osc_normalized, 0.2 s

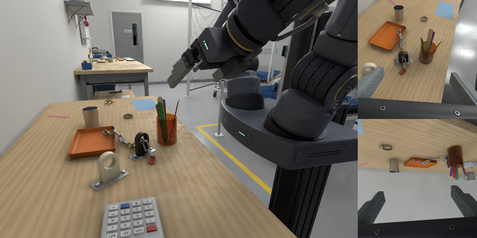R 287 -300 215, 73 49 -47, -57 82 -3, 110. L 392 217 246, 29 -74 -61, -92 -38 2, 110. Base. Camera 522 625 309, -21 -92 -34, -98 22 1

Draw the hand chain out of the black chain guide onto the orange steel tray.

[0.077, 0.056, -0.014, -0.040, 0.004, 0.070, -0.89, 0.000, 0.000, 0.000, 0.000, 0.000, 0.000, -1.00, 0.000, 0.000, 0.000]
